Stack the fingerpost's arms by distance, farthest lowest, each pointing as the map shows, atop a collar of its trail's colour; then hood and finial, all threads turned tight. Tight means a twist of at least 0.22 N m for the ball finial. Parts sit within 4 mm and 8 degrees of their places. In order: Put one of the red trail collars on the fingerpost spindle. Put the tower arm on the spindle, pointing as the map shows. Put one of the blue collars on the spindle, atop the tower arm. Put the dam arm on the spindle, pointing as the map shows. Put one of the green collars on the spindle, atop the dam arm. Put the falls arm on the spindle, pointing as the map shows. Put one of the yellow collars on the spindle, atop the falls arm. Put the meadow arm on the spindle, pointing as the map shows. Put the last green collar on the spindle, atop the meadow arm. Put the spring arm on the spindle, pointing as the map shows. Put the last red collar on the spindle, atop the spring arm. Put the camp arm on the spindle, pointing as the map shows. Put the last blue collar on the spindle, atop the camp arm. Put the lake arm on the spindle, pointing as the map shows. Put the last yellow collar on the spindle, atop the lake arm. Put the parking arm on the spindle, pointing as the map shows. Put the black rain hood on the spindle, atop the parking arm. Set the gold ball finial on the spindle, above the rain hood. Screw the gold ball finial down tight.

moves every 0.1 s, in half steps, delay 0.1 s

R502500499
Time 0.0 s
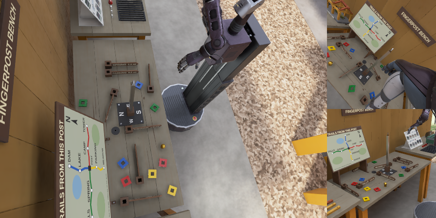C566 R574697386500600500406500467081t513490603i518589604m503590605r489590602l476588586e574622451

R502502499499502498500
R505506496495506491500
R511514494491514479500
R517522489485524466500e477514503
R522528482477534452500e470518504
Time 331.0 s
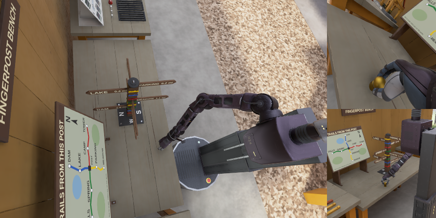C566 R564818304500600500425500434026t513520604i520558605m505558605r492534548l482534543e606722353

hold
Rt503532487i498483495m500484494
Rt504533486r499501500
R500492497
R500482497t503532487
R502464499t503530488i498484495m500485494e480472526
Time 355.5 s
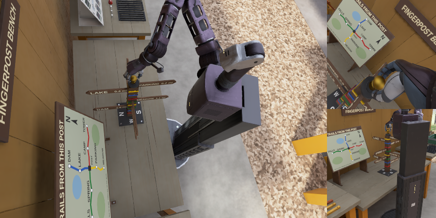C566 R503697364500600500410500456034t512516604i520562606m505562605r492534555l482533550e548627432

R500500497500528500500t500501500i500499500m500499500
R502500496500572500500t501515496i499492498m500493497r500500499
R502498496500600500500t503529490i498484496m500486494r500500497l501500498e447476445
R501498494500612500500t503527490e440446410
R499498496501614502500t504529489i498483495m499484494e448412372
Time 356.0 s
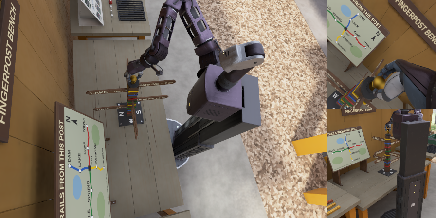C566 R503698364501600500401501485026t512521604i520560605m505560605r492534554l482533549e543630429

R500496497503614500500t506532486i498483494m499483493r500500498l500500498e468394346
R500496497503614500500t506533485r500500498e484410343
R500496500501616502500t506531487i498484495m499485494r500500498l500500498e485448370
R500496500501616502500t505525491i498487497m499488496r500500498l500501498e489472388
R500496500502618499500t505519494i498490498m500491497r500500498e494482397
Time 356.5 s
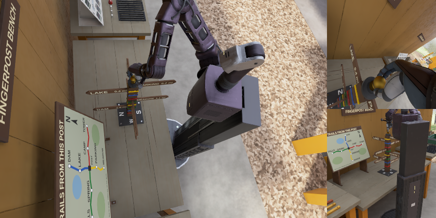C566 R503698364500600500434500575025t511521604i521558605m505559605r492534551l482533546e534610395

R500496500500614500500t503513497i498494499m500495499l500500499e495492414
R500496500501594502500t501505499i500497499m500498499r500500501l500499500
R500496500501568502500t499500500i501500500m500500499l500499501
R500498500500520500500t499498500i501502500m500502500
R502498499500470500500t500496500i500505500m500504500
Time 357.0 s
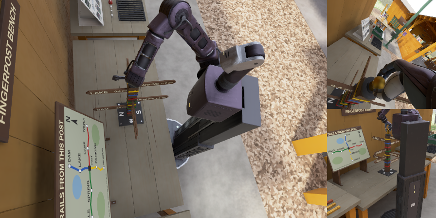C566 R503698364500600500517500599028t511519604i521559605m505560605r492534550l482533545e532610378

R502498499500428500500t502493500i499507500m500508500r500500502l500500501
R503498497500402500500i499504500m500505500l500500503e530472524
R504498499500388500500t501497500m501502500e529480549
R504500499499384498500r500500502l500500503e516502590
R502500499500386500500t500501500e512520614
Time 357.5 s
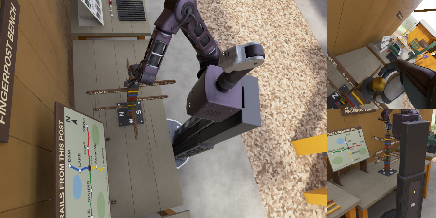C566 R503697364500600500456500590041t512512604i520565605m505566605r492534552l482533548e536606384

R499500498500386500500e518532624
R500500497500386500500r500500502e522562647
R500500497498386501500e530588661
R500500500498388501500e543598645
R500500500500390500500t500505500i500495500m500495500e552588615
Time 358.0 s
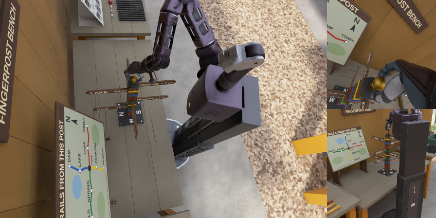C566 R503698364501600500400501509040t512513604i520565605m506566605r492534555l482533550e541618418

R499500498500408500500
R497498497498432501500t500505500i500495500m500495500e528540541
R498498494498480501500t500504500i500499500m499500500
R500500497500528500500t500504500m500501500
R503500497502572499500t501514497i499492498m500493498r499500499
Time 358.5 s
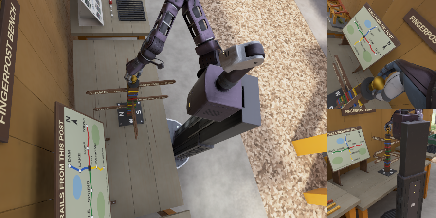C566 R503698364500600500416500446031t512517604i520561606m505561605r492534555l482533550e549632435

R500498497500600500500t503530488i498483495m500484494r500500498l501500498e448474442
R498498494501612502500t506541477i497474490m499476489e437450410
R499498496501614502500t506539478i497476491m499479490r500500497e446416374
R499496496501614502500t507539480i496477492m499479491l501500498e469396347
R500496497501616502500t508535484i495481494m499482493r500500498e484408343
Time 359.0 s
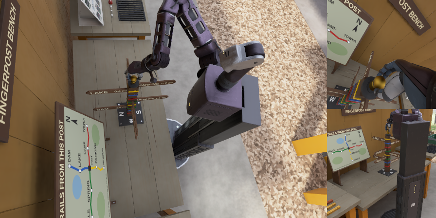C566 R503698364501600500403501524024t510522603i522557605m506559604r492534553l482533548e537622417

R499494498501618502500t508529489i496485496m498485495r500500498l500500498e489442362
R500496500500616500500t508521493i497488497m498489496r500500498l500500498e490470387
R500496500500616500500t507514497i497492498m499492498r500500498e493484403
R500496500500614500500t505510498i498494499m500495499r500500498l500500498e491496419
R499496498500596500500t503508499i498495499m500497500r500501498l500501498
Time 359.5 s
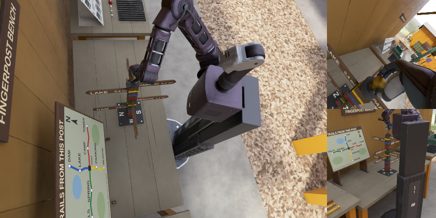C566 R503698364500600500470500595026t513520604i521559605m505558605r492533550l482533545e534608385

R499496498500570500500t502506499i499496499m500499500l500501499
R499498498500540500500t501505499i499496499
R500498500500516500500t501506499r499501501l500501501
Rt502511498i499495499m500497499
Rt503517496i499492498m500494498r499501500
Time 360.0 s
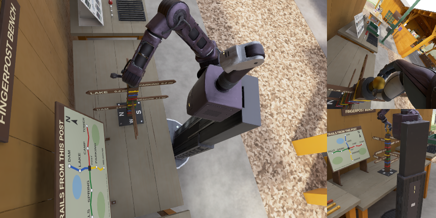C566 R503698364500600500523500597028t512518605i520559606m505559606r492534548l482534544e531610378

Rt504521494i499490498m500492497r500501499l500500499
Rt502511498i499494499m500496499l500500499
R502496499t501500500i500499500m500499500r500499500l501500500
R502494499500490500500t500497500i500502500m500503500r500499501l500500501
R502496499500470500500t500495500i500504500m500505500
R500498497500442500500t500494500i500507500m500507500r500500501l500500501e518482503
R502500499500412500500r500500503l500500502
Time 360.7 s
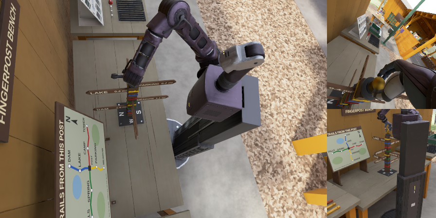C566 R503697364500600500514500599032t512516605i520561606m505561606r491534549l482535544e532610379

R503500497500394500500t500498500i500503500r500499504l501498504
R503500497500388500500e520490569
R502500499500386500500t500501500r500500504l500500502e510514605
R500500500500386500500r500500502l500500501
R500500500498384501500l500500502e521546637
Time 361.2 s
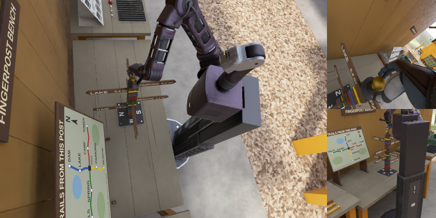C566 R503697364500600500431500573041t512512605i520566606m505566606r492534553l482533548e537607392

R502500496498386501500r500500501l500500501e525580660
R500500497498386501500l500500501e536602659
R498500501500386500500e551586626
R498500501500398500500t500506500i500494500m500494500
R499498496500418500500e536542553
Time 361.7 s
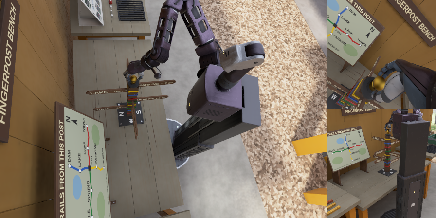C566 R503698364501600500402501479040t512513605i520566606m505566606r492534555l482533550e545624427

R499498493498454501500i500493500m500494500e516542533
R499500496500504500500t500501499i500498499m500498499l501500500
R500500500500552500500t501511497i499493498m500494497r500500499
R500500497500588500500t503528490i498486495m500487494r500500498l501500498
R500498497501606502500t505540481i497478493m500479491e442468431
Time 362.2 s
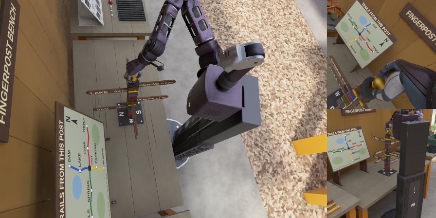C566 R503698364501600500409501459029t512519604i520560605m505560605r492534555l482533550e547631433

R501498494501614502500t506541478i497477491m499479490r500500497e440432391
R499496496501616502500t506541478i496476491m499478490l500500498e457402358
R500496497501616502500t507539480i496479492m499480491r500500498e478396340
R500496500501616502500t506533486i497482495m501484494r500500498l500500498e485426355
R501496502501616502500t505526491i499486496m500488496r500500498l500500498e490456377
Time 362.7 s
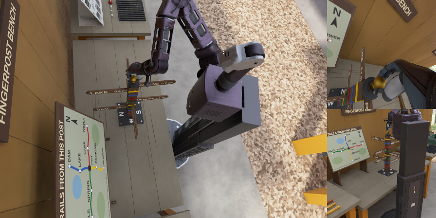C566 R503698364500600500415500552024t511521604i519558605m504558604r492534552l482533547e535614405

R501496502500616500500t504517495i499490498m501492498r500500498e493476393
R500496500500616500500t503512497i499493498m501494498r500500498l500501498e494488407
R502496499500604500500t501507498i500496499m500497499r500500499l500500499e491502435
R502496499500582500500t500502500i500499500m499499500r500500501l500500501
R502498499500544500500t500499500i500502500m499501500
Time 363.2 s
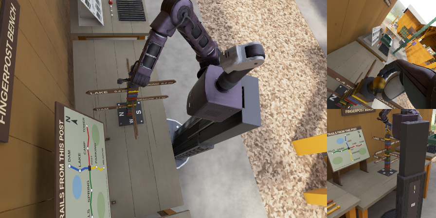C566 R503698364500600500499500600027t512520604i520559605m505559605r492533549l482534544e533608379

R502498499500494500500t500497500i499504500m500503500
R502498499500448500500t501493500i499508500m500508500r500500501l500500501
R504498499500412500500t501493500i500506500m501508500r500500502l501499502
R504500499500392500500t501496500i500503500m501503500l501499503e524480545
R503500497500386500500t501500500r500500502l500500503e518494573
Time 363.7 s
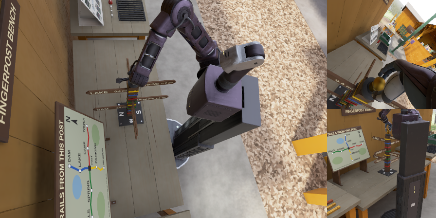C566 R503698364500600500485500599040t512513604i520566606m504566606r492533551l482533546e534607380

R502500499500386500500i500499500r500500502l500500502e517506594
R500500500500386500500e521516609
R500500497500388500500r500500502l500500501e519544634
R502500496500386500500e521586666
R499498498498386501500e537604663
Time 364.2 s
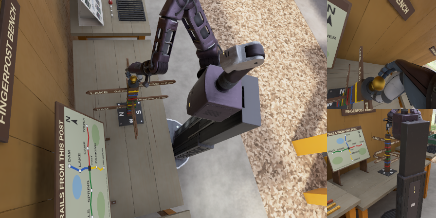C566 R503698364501600500408500539040t513513604i520565605m505566605r492533554l482533549e539610405

R498500501498388501500e550592632
R500500500500396500500t500505500i500495500m500495500e550566591
R500498497500418500500e537546555
R498498494498454501500i500495500m500495500e519542536
R499500496500504500500t500504500i500499500
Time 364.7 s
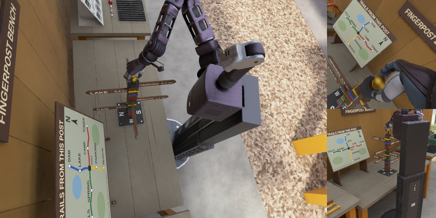C566 R503698364500600500413501450034t513516604i520562606m505562606r492533555l482533550e548630434

R502502499500552500500t500504500m500500499
R500500497500588500500t501514497i499492498m500493497r500501499l501500499
R499498496500606500500t503530489i498482495m499484494r500500498l501500498e442460426
R501498494500614500500t506542477i497475491m499477490r500500497e442418385
R501498494503616500500t506541478l500500498e457392355
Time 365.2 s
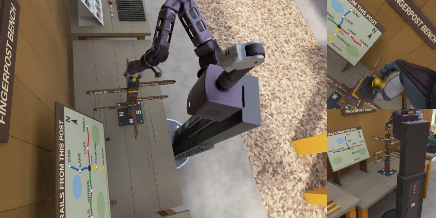C566 R503698364501600499400501494026t512521604i520559605m505559604r492534554l482533549e541630427

R500496497503616500500t507539479m500479491r500500498l500500498e478392333
R499494498503616500500t506535483i497480493m500482493r500500498e490420345
R500494500501616502500t506528489i498484495m500485495r500500498l501500498e490458377
R500496500501616502500t505520494i498488497m500489497r500500498e489482398
R500496500503614500500t504513496i498491498m501492498r500500498l500501498e494490410
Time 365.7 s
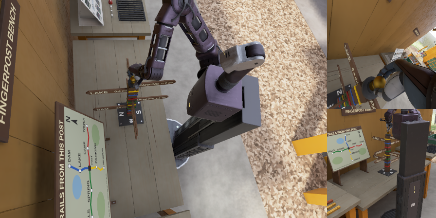C566 R503698364500600499443501582024t511522604i521558605m504558605r492533551l482533546e534609391

R500496500502606499500t503510498i498494499m500495499r500500498l500500498e490502434
R500496497500582500500t502508498i499496499m500497499r500501498l500500498
R500496497500554500500t502506499i499496499m500497499l500501499
R502496499500526500500t502505499i499497499m500498499r499502500
Rt503509498i499495499m500496499l500501501
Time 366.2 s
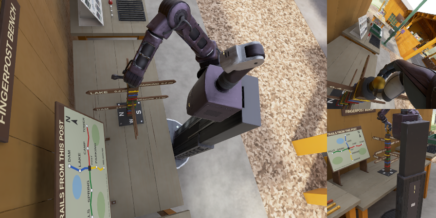C566 R503698364500600500520500598027t512519604i520559605m505559605r492534548l482533544e531610378

Rt503516496i499492498m500493498
Rt504525492i499488497m500489496
Rt504528490i498485496m500487495r500501499l500500499
hold
Rt502515496i499492498m500493498
R502494499t500501500i500499500m500499500r500499501l500500501
R502494499501490502500t500498500i500502500m500502500
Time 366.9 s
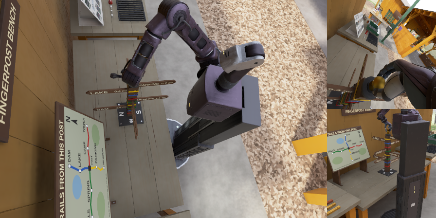C566 R503698364500600500523500597026t513520604i520558605m505558605r491536548l482534543e531610378

R502496499500470500500t500496500i500504500m500504500
R502498499500442500500t500495500i500507500m500507500r500500501l500500501
R502500499500412500500t500495500m500506500r500500503l500500502
R502500499500394500500t500497500r500500503l501499504
R503500497500388500500t500499500i499501500m500501500r500500503e523490566
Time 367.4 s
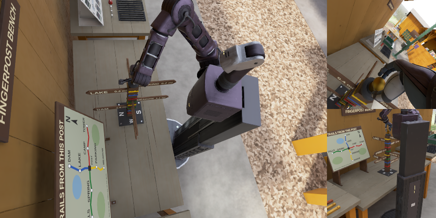C566 R503698364500600500475500597040t513513605i521565606m505565606r492535551l481534546e534607380

R503500497500386500500l501499502e514512602
R502500499498386501500r500500502l500499502
R500500500497386500500l500500501e522544634
R500500497500386500500l500500501e525582660
R500498497500386500500r500500501e534606663
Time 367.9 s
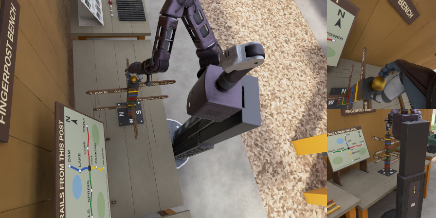C566 R503698364501600500404501529041t513513605i520566606m505566606r492535554l482533549e539610405

R500500500500386500500e549598633
R498500501498396501500t500505500i500494500m500494500r500499501
R497500497498418501500r500499501e538546557
R498498494498456501500t500505500i500494500m500494500e517534530
R499500496500504500500t500505500i500499500m500498500
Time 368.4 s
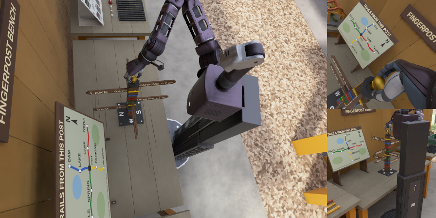C566 R503698364500600500415500447032t513516605i520562606m505561606r492534555l482533550e548630433

R502500499500552500500t500502499i500497499m500497499
R502500496500588500500t502519495i499489497m499490496r500500499l500500499
R502498496500608500500t504534486i498480494m499482492r500500497l500500498e441462427
R499498496501614502500t506542478i497476491m499477489l501500498e440426389
R500496497503616500500t506540479l501501498e455400356
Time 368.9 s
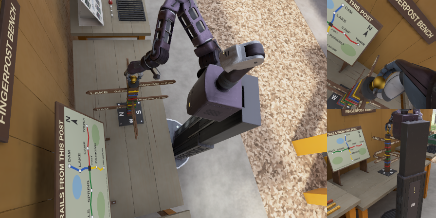C566 R503698364501600499400501505025t512521604i520558605m505559605r492534554l482533548e541629427

R500496497503616500500t506539481i497478492m499479491r500500498l501501498e477396338
R502496499501616502500t505534485i498481494m499482493r500500498e485428355
R502494499501616502500t504526490i499485496m500486495r500500498l500500498e490458377
R501496502500614500500t502518495i500489498m502491497r500500498l500500498e492476395
R500496500500616500500t501512497i500492498m502493498r500500498e494488407
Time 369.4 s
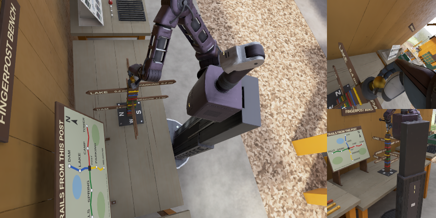C566 R503698364500600500452500588025t513520604i520558605m504558605r492534551l482534546e534610392

R502496499501606502500t500508499i499496499m500496499r500500499e493498428
R500496497500584500500t501502500i499500500m499499500r500500501l500500501
R502496499500544500500t501500500i499502500m499501500
R503498497500494500500t501498499i499504499m499503499
R503498497500448500500t501493499i500508499m500508499r500500501l500500501
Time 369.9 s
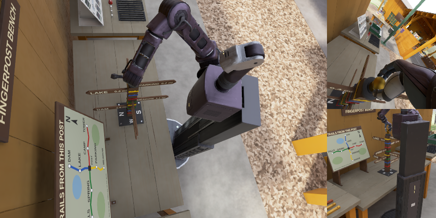C566 R503698364500600500518500598030t511517605i520560606m504559606r492534551l482534545e532610378

R503498497500412500500t501493499r500500503l501499502
R503500500500392500500t501496500i500503500m501504500l501499502e522484549
R503500500500384500500r500501503l501499502e520492572
R502500499500386500500t500501501m501499500r500500502l500500501e516508595
R500500497500386500500l500500501e520518610
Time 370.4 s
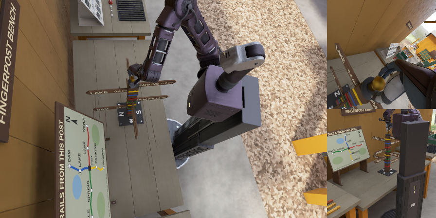C566 R503698364500600500447500585042t513512604i519566605m504566605r492534553l483533548e536606386

R500500497500386500500t500501500r500500501l500500502e522540632
R502500496500386500500t500501500e525572655
R500498497498386501500e536598662
R498500501498386501500e549600640
R498500501498398501500t500505500i501496500m500495500e550574596
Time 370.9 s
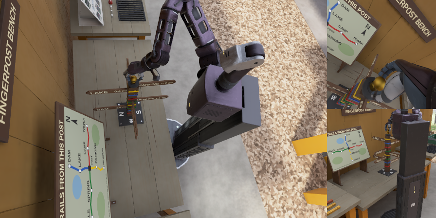C566 R503698364501600500401501489040t513513604i519565605m505566605r492534555l482533550e542620421

R499500498500418500500e535554559
R499498496500454500500t500505500i500496500m500495500e518542535
R499500496500504500500t500504500i500496500m500495500
R500500497500552500500t500504500i500496500
R502500496500588500500t500505499i500498500m500497499
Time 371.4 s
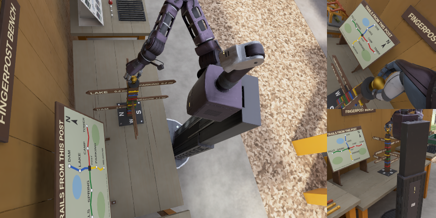C566 R503698364500600500412501453030t513518605i520561605m505560606r492534555l482533550e548633435

R502498496500606500500t502523493i498490498m500489496r500500498l500500498e442460426
R502498496501614502500t505538482i497482494m499481491e442420387
R500498497503614500500t507541479i497479493m499478490r500500497e457394355
R500498497503618500500i498478493m500478490l501500498e476390331
R499496498501618502500t506537482i498480493m501480491r500500498e489420344
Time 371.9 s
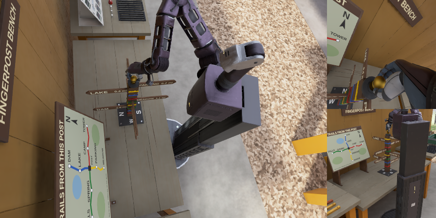C566 R503698364501600499410501543024t513522604i519559605m503558605r492534553l482533548e536619413

R500496500501616502500t504532486i498483495m501483493r500500498l501500498e490460377
R499496498501616502500t504525491i497488497m498486495r500500498l500500498e489484401
R499496498502616499500t503517495i498492498m499491497r500500498e492492411
R500496500500606500500t503512497i498494499m499493498r500500498l500500498
R500496500500582500500t503509498i499496499m499495498r499500498e486510467
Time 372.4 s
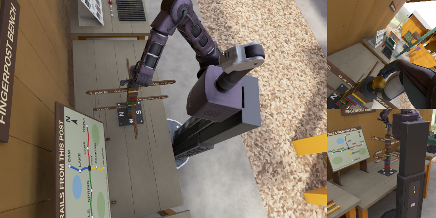C566 R503698364500600500490500600026t512520604i521559605m506559605r492534550l482533545e533609382

R500496500500554500500t503507499i499497500m500496499l500501499
R502496499500526500500t503506499i499498499r499501499
Rt503509498i499497499
Rt503514496i499494498m500493497r500502500l500501500
Rt503520494i499490498m499490496
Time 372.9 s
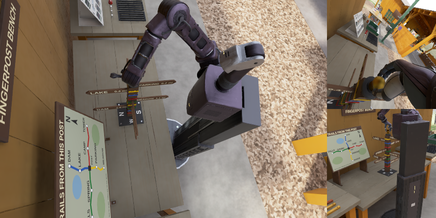C566 R503698364500600500524500597028t513519604i520560605m505559606r491534548l482534544e531610378

Rr500501499
Rt501507499i499497499m500497499r500499500
R500494500501498502500t500498500i500502500m501502500l500499500
R500496500501480502500t500496500i500504500m501504500
R502498499500456500500t500495500i500505500m501505500
R502500499500426500500t500495500i500505500m500507500r500500502l500500501
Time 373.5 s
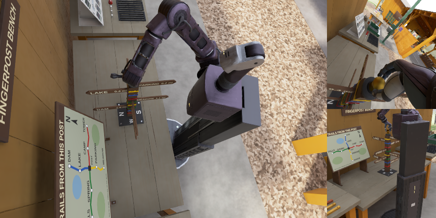C566 R503698364500600500518500598031t513517604i520561605m505560606r492534548l482534544e531610378

R502500499500402500500i500503500m500504500r500498503l500500503
R504500499500390500500t500499500r500499505e525482549
R503498497499384498500l501498503e517504587
R502498499500386500500r500501503l501499503e514520612
R500500500500386500500r500501502e518532624
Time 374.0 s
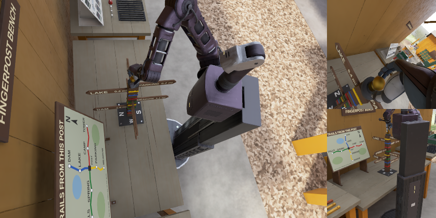C566 R503698364500600500439500579040t513513604i520565605m505566605r492533553l482533547e536606389

R500500497500388500500e522562644
R501500494498386501500r500500501l500500501e530596664
R500500500498386501500r500500501e546600648
R498500501498388501500t500505500i500496500m500495500e553586616
R499500498500408500500i500495500e542566577
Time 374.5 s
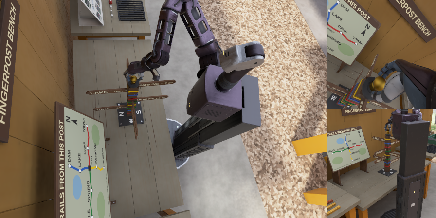C566 R503698364501600500401501489040t513513604i520565605m505566605r492534555l482533550e543623425

R499500496500432500500t500505500m500495500
R499500496500480500500t500504500i500495500m500495500
R499498496500528500500t500503499i499498500m500497499
R502500496500572500500t501520494i499491498m500491496r500500498l500501499
R500500497500600500500t504535485i498483495m499483492l501500498e447476445
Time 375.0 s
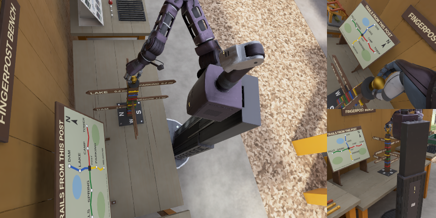C566 R503698364501600500412501453029t512518605i520560605m505560606r492534555l482532550e548632434

R500498497501612502500t506542478i497478492m499478490r500500497e438450411
R499496496501616502500l501500498e446416374
R499496496501614502500i497478492m499478490r500500498l501500498e467398349
R500496500501616502500t506537482i498480493m499481492r500500498e484408343
R500496500501616502500t505530487i498484495m499484494r500500498l500500498e490442364
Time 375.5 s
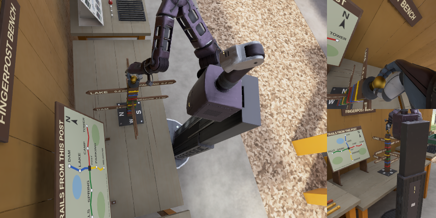C566 R503699364501600500406501534025t512521604i519558605m506559604r492534553l483533547e535617409

R500496500500616500500t504522492i498489497m499488496r500500498l500500498e490470389
R500496500500616500500t504515496i499492499m499491498r500500498e492484404
R501496502500612500500t502511498i499495499m500494499e495490414
R502496499501592502500t501505499i500498499m500498499r500501500
R502496499500566500500t499501500i500501500m500501500r500500501l500500501
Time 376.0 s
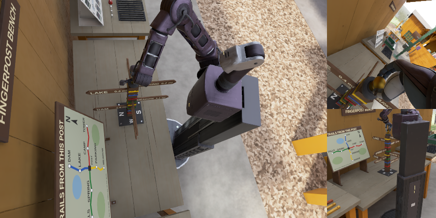C566 R503698364500600500491500600027t513519604i520558605m505558605r492533550l482533545e533608380

R502498499500518500500t500499499i500503499m500503499
R503498500500470500500t500496500i500504500m500504500
R503498497500428500500t501493500i500507500m500508500r500500502l500500501
R504498499500400500500i500504500m500504500l500500501e522482539
R503498500500388500500t501497500l500500501
